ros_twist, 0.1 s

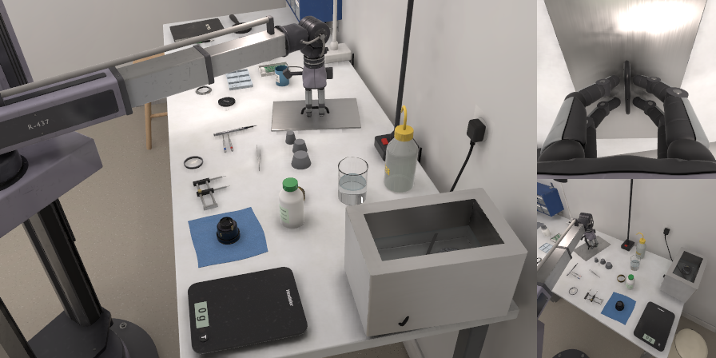R 441 783 20, 0 0 -100, -54 84 0, 18, tips 19 -17 146, 18 17 146, -18 17 146, -18 -17 146. Camera 1166 -395 854, -49 62 -62, 82 57 -7

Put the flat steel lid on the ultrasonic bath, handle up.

twist: {linear: {x: 0.000, y: 0.000, z: 0.000}, angular: {x: 0.00, y: 0.00, z: 0.00}}
gripper: {position: 0.006}
thumb: {thumb_x: 0.000, thumb_y: 0.037, thumb_z: -0.010}
index: {index_x: 0.000, index_y: -0.042, index_z: -0.015}
middle: {middle_x: 0.000, middle_y: -0.047, middle_z: -0.016}
ring: {ring_x: 0.000, ring_y: 0.045, ring_z: -0.015}
